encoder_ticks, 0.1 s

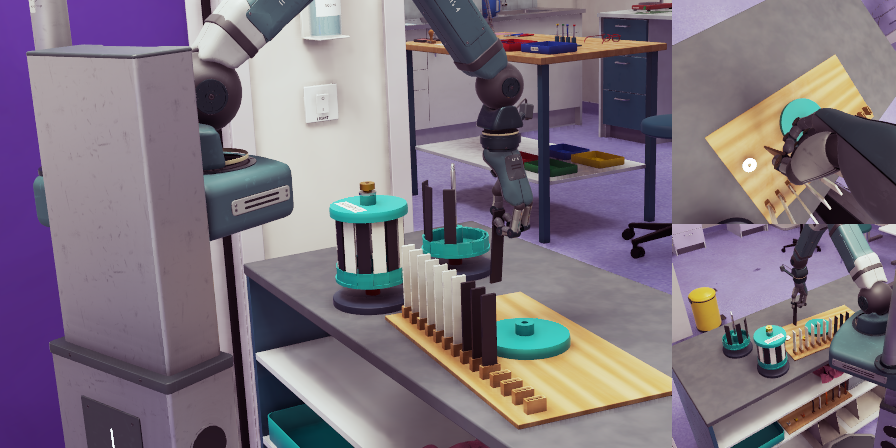R joints 27 41 105 35 79, 512 -194 178, 17 58 -80, -23 -76 -60, 0, tips 18 49 120, 22 57 98, 4 59 103. Torso joints 767. Base. Camera -900 -1119 628, 71 65 -25, 66 -75 -6
2360,2512,3237,2444,2951,0,18,49,120,22,57,98,4,59,103,767,0,0,2048

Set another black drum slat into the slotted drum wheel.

2284,2544,3164,2485,3005,0,19,54,118,22,56,98,4,59,103,767,0,0,2048
